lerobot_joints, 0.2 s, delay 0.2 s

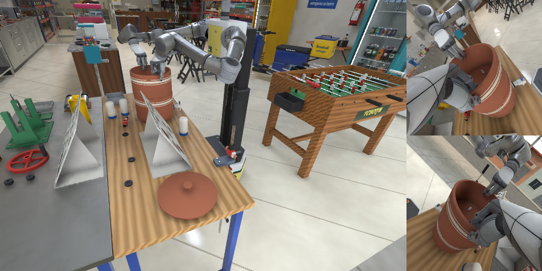R joints 73 31 -56 63 -73 79 116, 644 20 1103, 1 1 -100, -26 96 1, 1, tips 17 40 134, 28 56 136, 8 59 134, -11 47 60. L joints 43 63 -26 116 96 -76 -22, 583 249 1101, 1 0 -100, -26 97 0, 1, tips 17 -41 133, 26 -60 135, 7 -58 136, -11 -47 60. Torso joints 811. Base. Camera 817 1442 1481, -34 -77 -54, -92 38 4
{"right_j1.pos": 73.5, "right_j2.pos": 30.7, "right_j3.pos": -55.8, "right_j4.pos": 63.1, "right_j5.pos": -73.0, "right_j6.pos": 78.5, "right_j7.pos": 115.6, "right_grip.pos": 1, "right_thumb_x.pos": 16.9, "right_thumb_y.pos": 40.4, "right_thumb_z.pos": 134.2, "right_index_x.pos": 28.3, "right_index_y.pos": 56.4, "right_index_z.pos": 135.8, "right_middle_x.pos": 7.6, "right_middle_y.pos": 58.5, "right_middle_z.pos": 134.5, "right_ring_x.pos": -10.7, "right_ring_y.pos": 46.7, "right_ring_z.pos": 60.4, "left_j1.pos": 42.8, "left_j2.pos": 63.2, "left_j3.pos": -26.5, "left_j4.pos": 116.1, "left_j5.pos": 95.6, "left_j6.pos": -76.3, "left_j7.pos": -22.3, "left_grip.pos": 1, "left_thumb_x.pos": 17.1, "left_thumb_y.pos": -41.3, "left_thumb_z.pos": 133.4, "left_index_x.pos": 25.6, "left_index_y.pos": -59.5, "left_index_z.pos": 134.9, "left_middle_x.pos": 7.5, "left_middle_y.pos": -57.8, "left_middle_z.pos": 135.7, "left_ring_x.pos": -10.8, "left_ring_y.pos": -46.8, "left_ring_z.pos": 60.3, "t1.pos": 810.9, "forward.pos": 0.0, "left.pos": 0.0, "turn_left.pos": 0.0}

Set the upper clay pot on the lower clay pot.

{"right_j1.pos": 73.5, "right_j2.pos": 30.6, "right_j3.pos": -56.1, "right_j4.pos": 62.7, "right_j5.pos": -73.1, "right_j6.pos": 78.8, "right_j7.pos": 115.4, "right_grip.pos": 4, "right_thumb_x.pos": 16.9, "right_thumb_y.pos": 39.5, "right_thumb_z.pos": 134.2, "right_index_x.pos": 26.0, "right_index_y.pos": 58.4, "right_index_z.pos": 136.4, "right_middle_x.pos": 6.1, "right_middle_y.pos": 60.3, "right_middle_z.pos": 135.1, "right_ring_x.pos": -10.7, "right_ring_y.pos": 46.8, "right_ring_z.pos": 60.4, "left_j1.pos": 43.0, "left_j2.pos": 63.1, "left_j3.pos": -26.7, "left_j4.pos": 116.0, "left_j5.pos": 95.5, "left_j6.pos": -76.7, "left_j7.pos": -22.1, "left_grip.pos": 3, "left_thumb_x.pos": 17.1, "left_thumb_y.pos": -40.4, "left_thumb_z.pos": 133.4, "left_index_x.pos": 24.7, "left_index_y.pos": -61.3, "left_index_z.pos": 135.1, "left_middle_x.pos": 6.6, "left_middle_y.pos": -59.6, "left_middle_z.pos": 136.0, "left_ring_x.pos": -10.8, "left_ring_y.pos": -46.9, "left_ring_z.pos": 60.3, "t1.pos": 810.7, "forward.pos": 0.1, "left.pos": -0.2, "turn_left.pos": 0.0}
